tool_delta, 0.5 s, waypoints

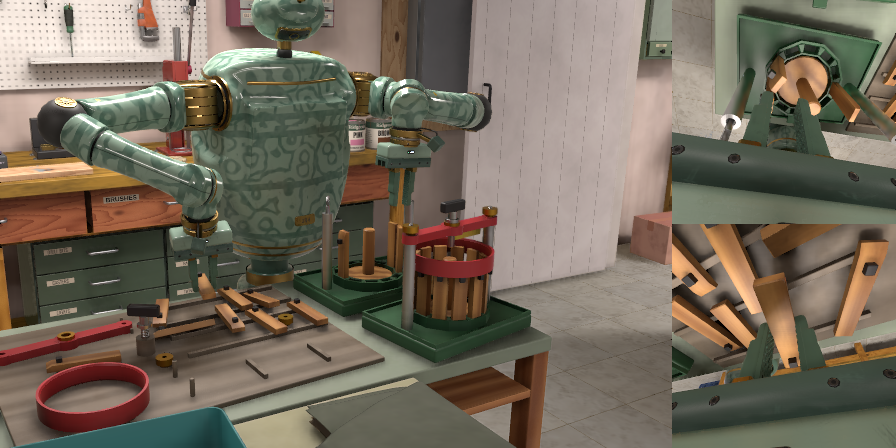R -253 489 1351, -2 97 23, -93 6 -35, 24. L 141 360 1526, -5 100 -3, -86 -6 -50, 24. Base. Camera 570, 0 26 96, 100 -1 0

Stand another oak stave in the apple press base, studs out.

R521452430534484550476 L509564465474493388510 B500500500
